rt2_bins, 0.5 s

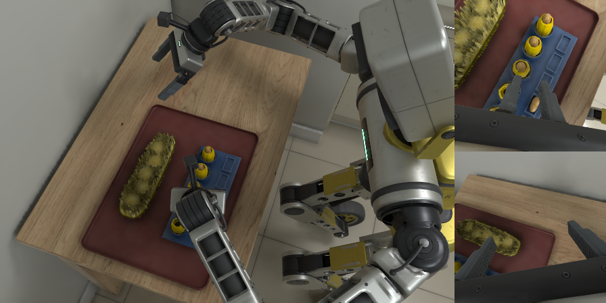R 564 -193 961, 65 16 -74, 23 -97 -1, 110. L 459 59 850, 3 -53 -85, -100 1 -4, 28. Base. Camera 398 430 1725, 0 -48 -88, -100 -3 2

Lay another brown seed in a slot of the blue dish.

0 128 128 128 128 128 128 0 140 118 128 70 136 147 190 128 128 128
